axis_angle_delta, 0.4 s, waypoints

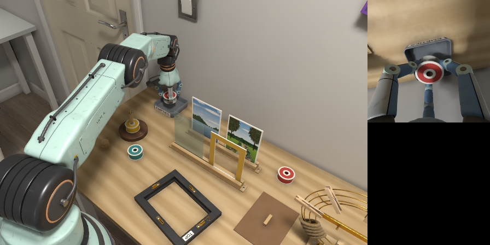R 560 420 65, 5 3 -100, 47 88 5, 32, tips 0 -25 146, 21 12 145, -20 12 145. Base. Camera 12 -429 841, 43 60 -67, 81 -59 -1

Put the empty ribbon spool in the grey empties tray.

position: 0.0 0.0 -1.2; rotation: 0.79 -0.28 0.55 0.3; gripper: 1.7; thumb: 0.0 0.6 -0.2; index: -0.2 -0.3 -0.1; middle: 0.2 -0.3 0.0
base: 0.0 0.0 0.0
